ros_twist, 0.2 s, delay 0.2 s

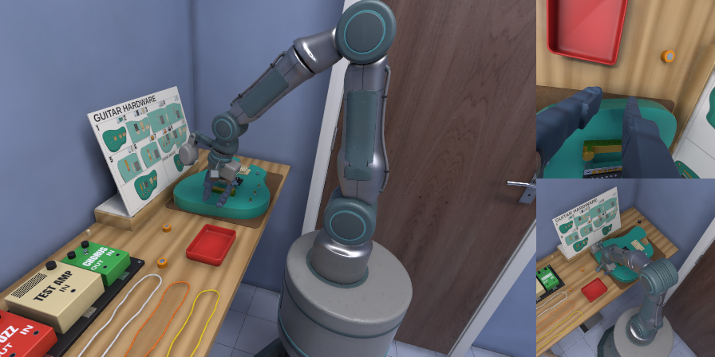R 444 -10 91, 26 0 -96, 96 2 26, 33. Base. Camera 58 655 575, 26 -84 -47, -94 -34 9

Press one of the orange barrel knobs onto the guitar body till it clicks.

twist: {linear: {x: 0.034, y: 0.268, z: -0.027}, angular: {x: 0.02, y: 0.04, z: 0.05}}
gripper: {position: 0.033}
cmd_vel: {linear: {x: 0.000, y: 0.000}, angular: {z: 0.00}}
